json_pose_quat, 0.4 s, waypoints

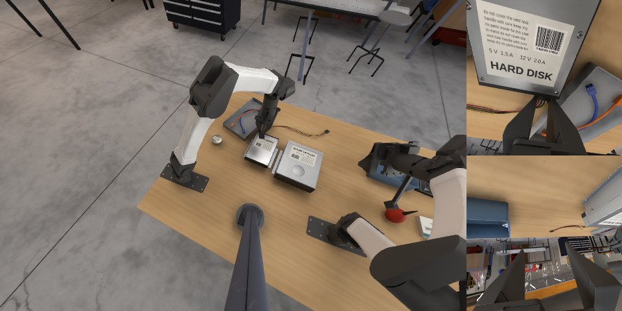R 305 -337 122, 68 28 -68, -39 92 -1, 75. L 378 65 27, 11 -1 -99, 7 100 0, 20. Camera -99 24 628, 46 17 -87, 36 -93 0
{"right": {"position": [0.305, -0.337, 0.122], "rotation": [0.394, -0.185, 0.897, 0.073], "gripper": 0.075}, "left": {"position": [0.378, 0.065, 0.027], "rotation": [0.054, 0.034, 0.998, -0.003], "gripper": 0.020}}

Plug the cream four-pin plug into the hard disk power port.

{"left": {"position": [0.377, 0.065, 0.027], "rotation": [0.056, 0.020, 0.998, 0.000], "gripper": 0.010}}
